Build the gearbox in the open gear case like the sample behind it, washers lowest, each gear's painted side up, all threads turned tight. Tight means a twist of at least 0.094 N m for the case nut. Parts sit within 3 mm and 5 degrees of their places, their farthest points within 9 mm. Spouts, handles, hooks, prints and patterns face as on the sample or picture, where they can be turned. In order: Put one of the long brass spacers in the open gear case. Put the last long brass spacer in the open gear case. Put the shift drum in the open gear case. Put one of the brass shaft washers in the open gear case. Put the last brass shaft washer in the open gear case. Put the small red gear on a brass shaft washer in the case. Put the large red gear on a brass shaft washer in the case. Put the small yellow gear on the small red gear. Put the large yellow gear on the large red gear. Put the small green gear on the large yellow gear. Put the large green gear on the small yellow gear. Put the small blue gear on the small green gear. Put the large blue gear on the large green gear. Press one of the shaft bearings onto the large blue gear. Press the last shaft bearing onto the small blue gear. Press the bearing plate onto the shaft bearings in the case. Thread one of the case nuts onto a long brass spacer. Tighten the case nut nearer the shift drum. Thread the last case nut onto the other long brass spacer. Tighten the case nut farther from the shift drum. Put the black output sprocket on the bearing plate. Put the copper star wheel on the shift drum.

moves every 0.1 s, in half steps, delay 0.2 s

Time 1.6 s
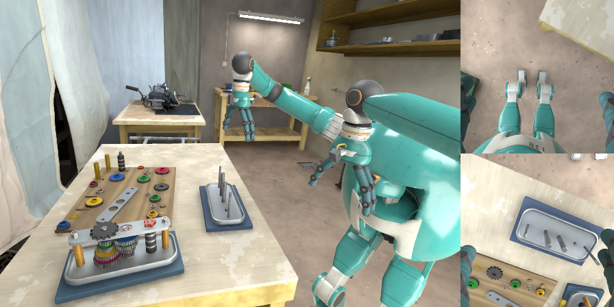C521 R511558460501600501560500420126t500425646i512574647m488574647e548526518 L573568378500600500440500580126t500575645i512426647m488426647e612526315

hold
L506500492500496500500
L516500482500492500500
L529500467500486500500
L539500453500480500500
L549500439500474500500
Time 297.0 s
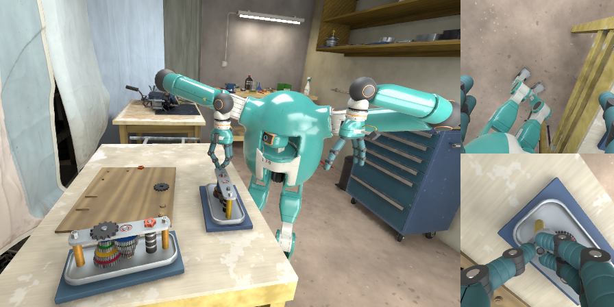C521 R497592461500600500578500437000t500490645i512506646m488509646e436522503 L599568430500600500410500457126t500575645i512426647m488426647e672526436

R500500502500610498500
R502500502500610500500
R500500502500610500500
R500500500500608498500e504492500
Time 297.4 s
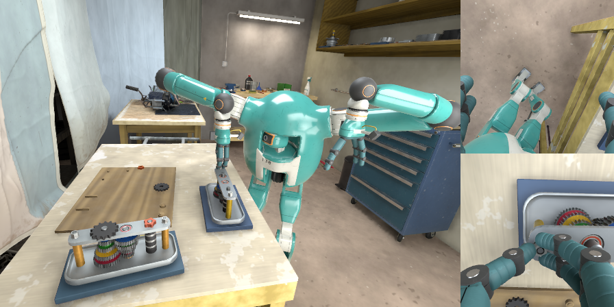C521 R498592461500600500508500400000t500490645i512506646m488509646e437520503 L599568430500600500410500457126t500575645i512426647m488426647e672526436

R500500500500608498500
R500500500500610498500
R500500500502610500500e504488498
R500500500502610500500
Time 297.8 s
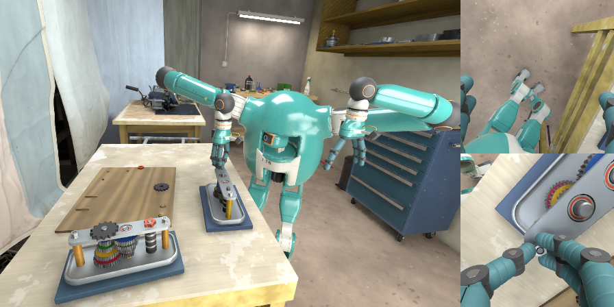C521 R498592461500600500434500425000t500490645i512506646m488508646e438519503 L599568430500600500410500457126t500575645i512426647m488426647e672526436

R500500500500610500500
R500500500500610498500
R500500500500610498500e504492500
R498500500500594500500
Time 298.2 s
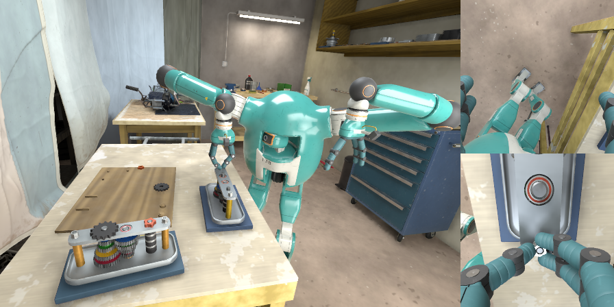C521 R498592460500600500400500496000t500490645i512506646m488508646e438518502 L599568430500600500410500457126t500575645i512426647m488426647e672526436

R500500502500552500500
R500500502
hold
hold
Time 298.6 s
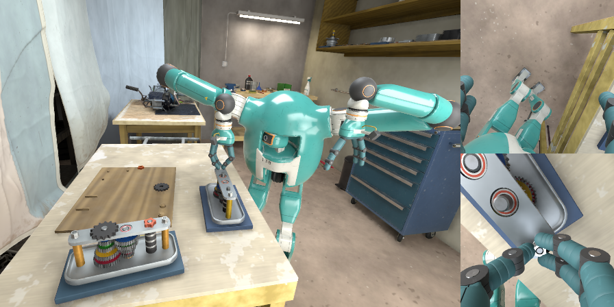C521 R498592460500600500408500538000t500489645i512506646m488508646e439516502 L599568430500600500410500457126t500575645i512426647m488426647e672526436

Rt500507497i500496498m500494497
Rt500501500i500499500m500499500
Rt500499500i500501500m500501500
Rt500498500i500503500m500502500
Rt500497500i500504500m500504500
Rt500496500i500504500m500504500
Ri500504500m500504500
Rt500500499m500502500
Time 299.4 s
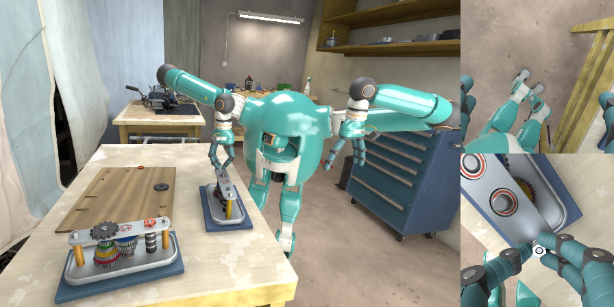C521 R498592460500600500407500538008t500485645i512509646m488512646e439516502 L599568430500600500410500457126t500575645i512426647m488426647e672526436

Ri500502500
Rt500501500
R500500500500484500500
R500500502500442500500
R500500502500408502500i500499500
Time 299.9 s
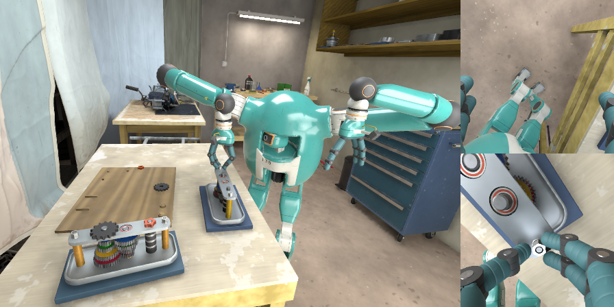C521 R498592460500600500406500534011t500485645i512512646m488513646e439517502 L599568430500600500410500457126t500575645i512426647m488426647e672526436

R500500502500392502500i500502500e500502500
R500500502500390500500t500499500m500501500
R500498502500390500500
R498500502500390502500
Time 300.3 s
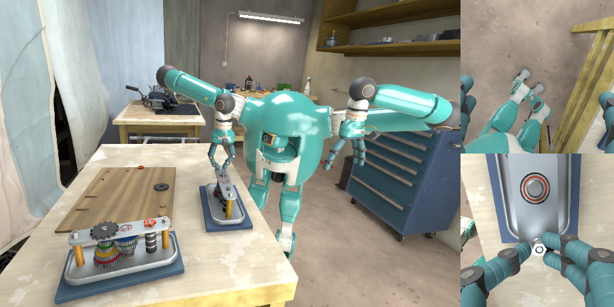C521 R498592461500600500412500453012t500485645i512514646m488514646e438518503 L599569430500600500410500457126t500575645i512426647m488426647e672526436

R498500502500392502500e498500502
R498500502500392500500i500501500m500501500
R498500502500390500500
R496502502500390502500t500499500
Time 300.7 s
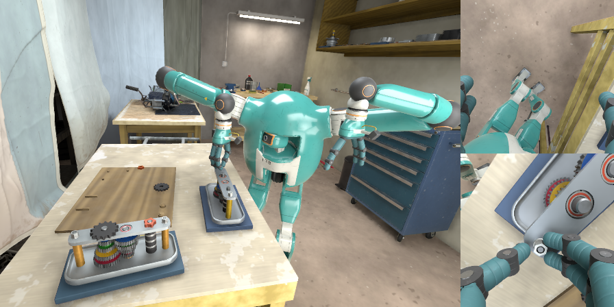C521 R498592461500600500463500407013t500484645i512514646m488515646e437519503 L599568430500600500410500457126t500575645i512426647m488426647e672526436

R496500498500390502500
R496500498500390502500e498502502
R498500498500392502500
R498500500500392502500
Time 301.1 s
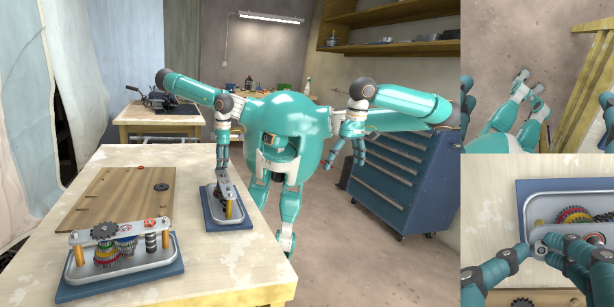C521 R497592461500600500551500414015t500483645i512515646m488515646e437521503 L599568430500600500410500457126t500575645i512426647m488426647e672526436

R498500498500390500500
R498500498500390500500e500500502
R500500498500390502500
R502498496500390502500
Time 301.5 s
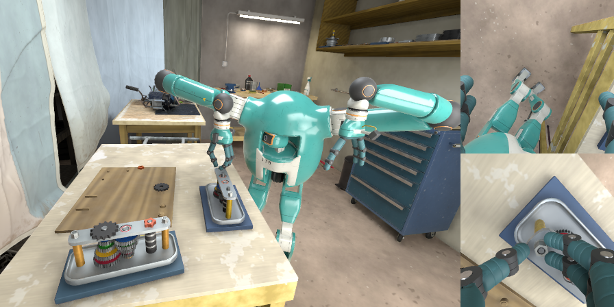C521 R497592461500600500597500477015t500483645i512515646m488515646e436522504 L599568430500600500410500457126t500575645i512426647m488426647e672526436

R500500496502390502500
R500500498500390502500
R500500498500390500500e502500498
R502500498500392500500
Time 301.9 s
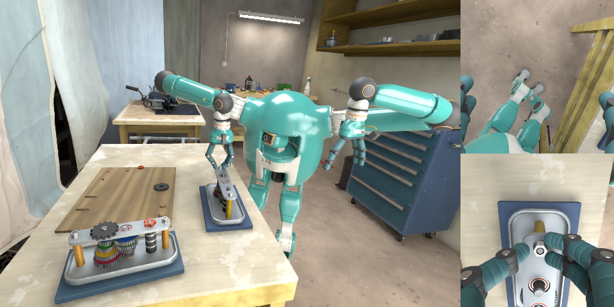C521 R497592460500600500589500546015t500483645i512515646m488515646e436524502 L599568430500600500410500457126t500575645i512426647m488426647e672526436

R502500498500390502500
R502500498500390502500
R502500498500390500500
R502500500500408500500e500500500
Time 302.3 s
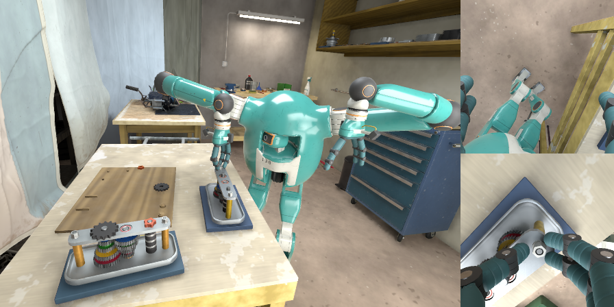C521 R497592459500600500519500598015t500483645i512515646m488515646e436525502 L599568430500600500410500457126t500575645i512426647m488426647e672526436

R502500502500448502500
hold
hold
hold
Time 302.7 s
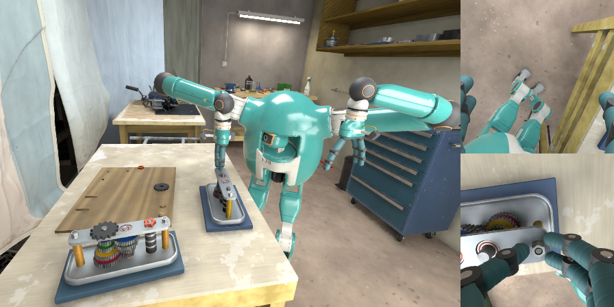C521 R498592460500600500486500599015t500483645i512515646m488515646e436525501 L599568430500600500410500457126t500575645i512426647m488426647e672526436

Rt500504500i500496500m500496500
hold
Rt500504500i500496500m500496500
Rt500504500i500496500m500496500
Rt500499500i500496500m500496500
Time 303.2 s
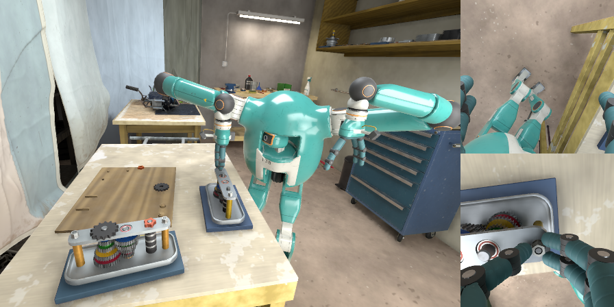C521 R498592460500600500486500599007t500487645i512511646m488511646e436525501 L599568430500600500410500457126t500575645i512426647m488426647e672526436

Rt500499500i500496500m500496500
Ri500495500m500501500
Ri500498500m500499500
Rt500507498i500497498m500495498
Rt500512495i500493496m500490496
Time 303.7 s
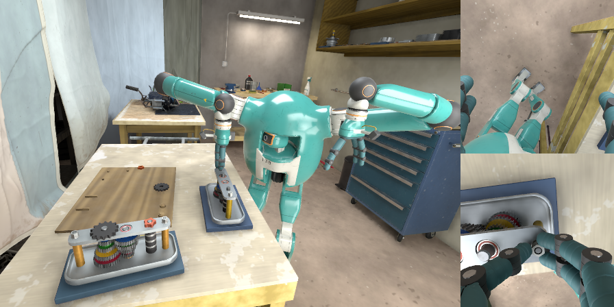C521 R497592460500600500486500599005t500486646i512507647m488510647e436525501 L599568430500600500410500457126t500575645i512426647m488426647e672526436

R500500498500504498500t500513495i500492496m500490496
R500500498500514498500t500512495i500492497
R500500498500536500500
R498500498500566500500m500490496
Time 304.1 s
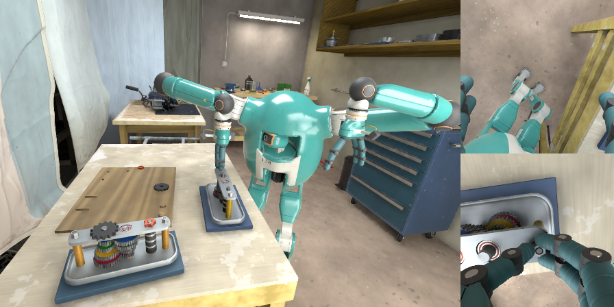C521 R498592459500600500491500600001t500489645i512506646m488508646e436525501 L599568430500600500410500457126t500575645i512426647m488426647e672526436

R498500500500588500500
R498500500500596500500t500512495i500491496m500488495
R498500500500598500500t500513494i500490496e500490504
R498500500498600498500i500489495m500487494
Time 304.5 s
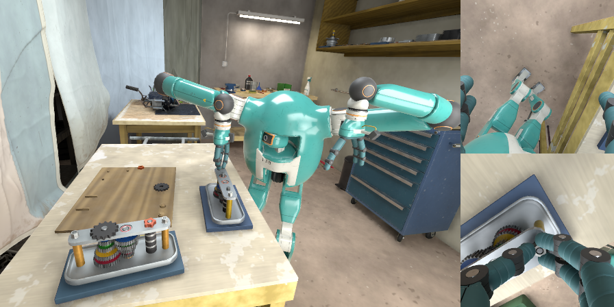C521 R497592459500600500547500588000t500490645i512506646m488508646e436525501 L599568430500600500410500457126t500575645i512426647m488426647e672526436

R498500502498600498500t500514493m500486494
R498500502500598500500t500516492i500488494m500485493
R498500502502600500500e502490502
R498500502500600498500
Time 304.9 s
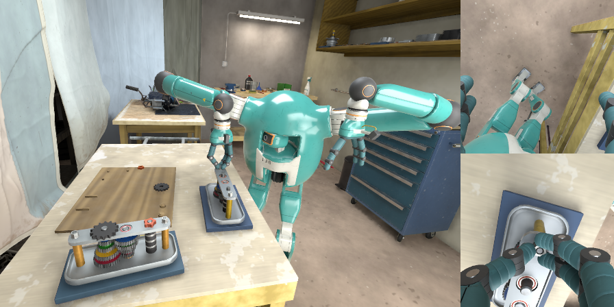C521 R497592460500600500594500535000t500490645i512506646m488507646e436523502 L599568430500600500410500457126t500575645i512426647m488426647e672526436

R498500502500600498500
R500500502500598500500
R500500502500598500500
R500500502500600500500e502490502
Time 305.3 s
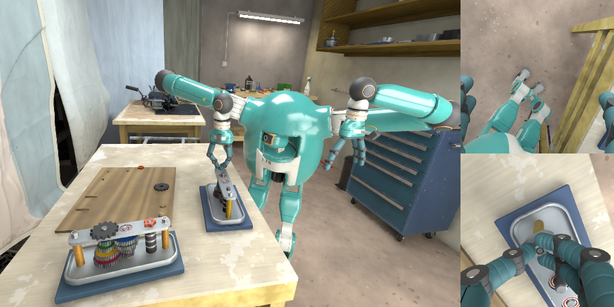C521 R497592460500600500593500463000t500490645i512505646m488507646e436522503 L599568430500600500410500457126t500575645i512426647m488426647e672526436

R500500502500600498500
R500500502500598498500
R500500502500590500500
R500500500500566500500
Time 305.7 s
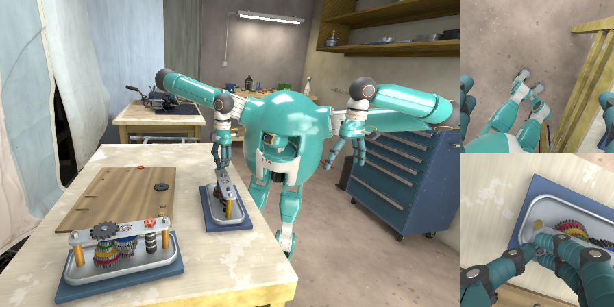C521 R497592461500600500545500411000t500490645i512505646m488507646e437521503 L599568430500600500410500457126t500575645i512426647m488426647e672526436

R500500500500546500500e502494500
R500500500500538500500
R500500500500538500500
R500500500500538500500
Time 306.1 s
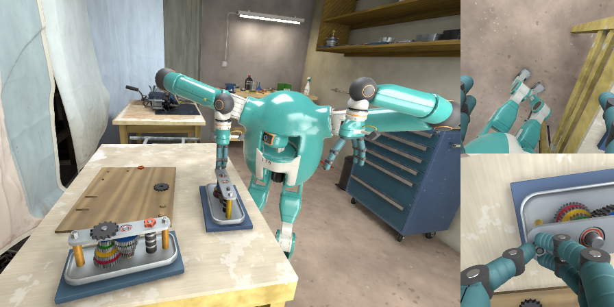C521 R498592461500600500506500400000t500490645i512505646m488507646e437520503 L599568430500600500410500457126t500575645i512426647m488426647e672526436

R500500500500538500500
R500500500500536500500
R500500500500536498500
R500500500500538498500e502490504
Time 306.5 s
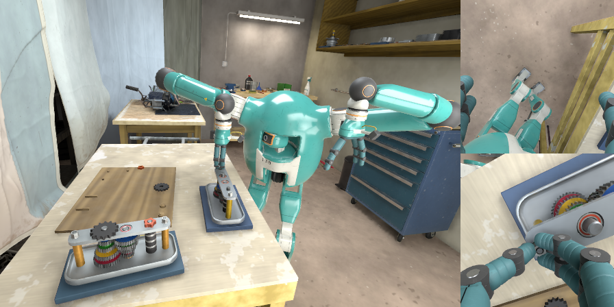C521 R498592461500600500478500402000t500490645i512505646m488507646e437520502 L599568430500600500410500457126t500575645i512426647m488426647e672526436

R500500500500538500500
R500500500500538500500
R500500500500534500500i500489495m500485493
R500500500500524500500
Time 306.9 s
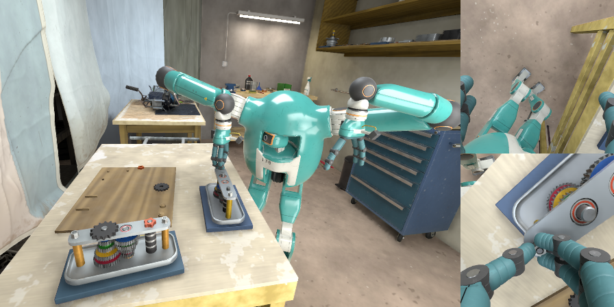C521 R498593461500600500452500412000t500490645i512505645m488507646e438519503 L599568430500600500410500457126t500575645i512426647m488426647e672526436

R500500500500514500500
R500500500500512500500
R500500500500512500500
R500500500500512500500
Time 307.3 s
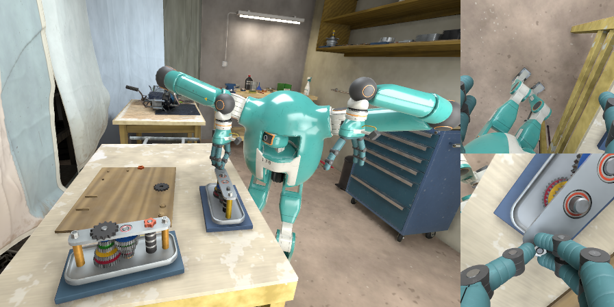C521 R498593461500600500441500420000t500490645i512505645m488507646e438519502 L599568430500600500410500457126t500575645i512426647m488426647e672526436

R500500500500514500500
R500500500500514500500
R500500500500512500500i500490496
R500500500500512498500
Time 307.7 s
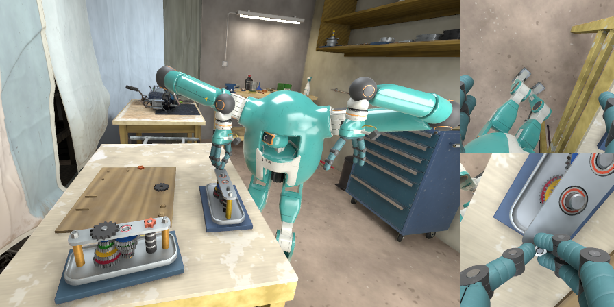C521 R498593460500600500433500426000t500490645i512505645m488507646e438519502 L599568430500600500410500457126t500575645i512426647m488426647e672526436

R500500500500500500500
hold
hold
hold
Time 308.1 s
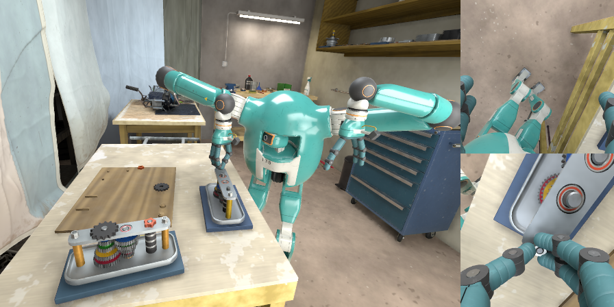C521 R498592460500600500432499427000t500490645i512505646m488507646e438519502 L599568430500600500410500457126t500575645i512426647m488426647e672526436

hold
R500500500500516500500
R502500500500528498500
R502500500500522498500
hold
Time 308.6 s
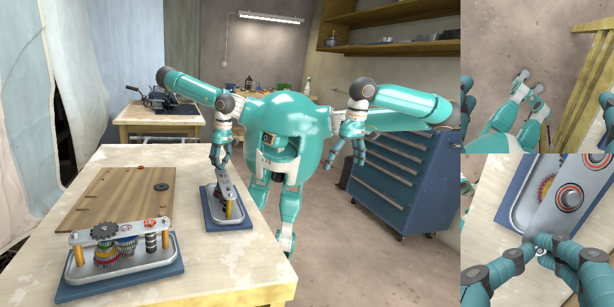C521 R498592460500600500424500435000t500490645i512505646m488508646e438519502 L599568430500600500410500457126t500575645i512426647m488426647e672526436

Ri500491496m500484492
hold
Rt500512494i500493497m500487494
R500498500t500504498i500498499m500496498
Rt500499500i500501500m500501500
R500496502t500498500i500502500m500502500
R500492502t500497500i500503500m500502500
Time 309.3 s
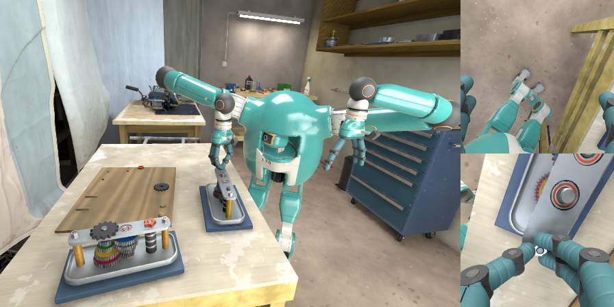C521 R498592460500600500423500437002t500489645i512506646m488509647e438519502 L599568430500600500410500457126t500575645i512426647m488426647e672526436

R498480502t500496500i500504500m500503500
R494468502500494500500t500488500i500516500m500512499
R482468500500476500500t500481500i500524499m500520499
R466478499500454502500t500486500i500519500m500516499
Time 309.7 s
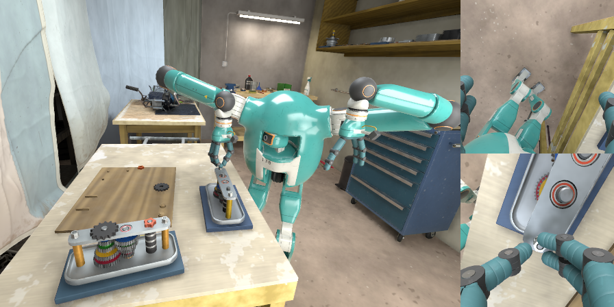C521 R497587461500600500425500434020t500480645i512516646m488518647e438518504 L599568430500600500410500457126t500575645i512426647m488426647e672526436

R452500499500438502500m500509500
R444518499500428502500
R440528499500424500500e485518542
R442530499502422500500e487514538
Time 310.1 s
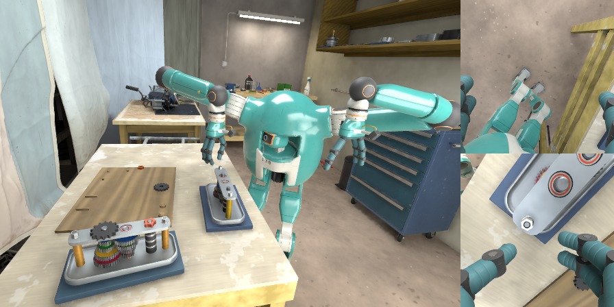C521 R488588461500600500456500410044t500469645i512530646m488530646e434520512 L599568430500600500410500457126t500575645i512426647m488426647e672526436

R442530499500422502500
R442532499500422502500
R440532499500422502500
R440530499500422502500
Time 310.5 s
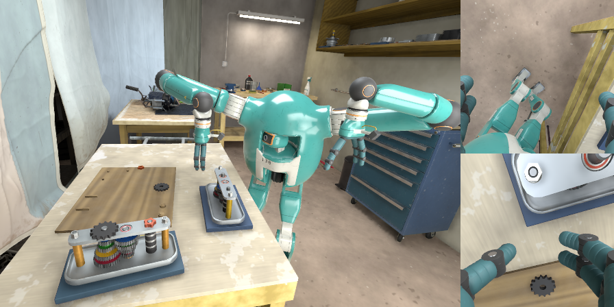C521 R476594461500600500512500401044t500469645i512531646m488530646e432524520 L599568430500600500410500457126t500575645i512426647m488426647e672526436

R442530499500422502500
R442530499500422502500
R442530499500424500500
R442530499500424500500
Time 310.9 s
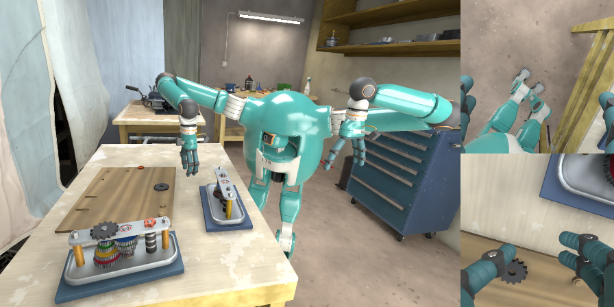C521 R463601460500600500564500423044t500469645i512531646m488530646e430527526 L599568430500600500410500457126t500575645i512426647m488426647e672526436

R442530499500422502500
R442530499500422502500
R442530499500422502500
R444530499498426500500
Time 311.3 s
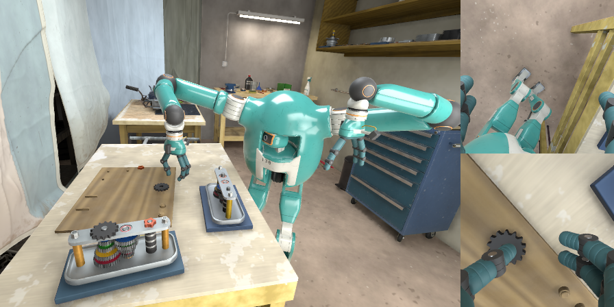C521 R451607460500600501595500469044t500469645i512531646m488530646e430529529 L599568430500600500410500457126t500575645i512426647m488426647e672526436

R454524499500438500500
R466518499500452502500
R482510500500472502500
hold
